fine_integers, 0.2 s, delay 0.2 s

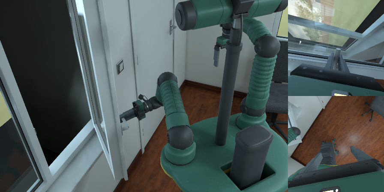R 363 -271 1445, 0 0 -100, 0 -100 0, 110. L 520 296 1167, 0 99 -12, -1 -12 -99, 17. Base. Camera -696 694 2314, 72 -33 -62, -45 -89 -5
36266,-27108,144486,-31386,2,39,11000,52018,29564,116656,-16889,130,45,1675,0,0,0

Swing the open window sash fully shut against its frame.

36200,-26925,144525,-31412,2,15,11000,52876,37614,116831,-16830,1565,-1116,0,-7,8,-3
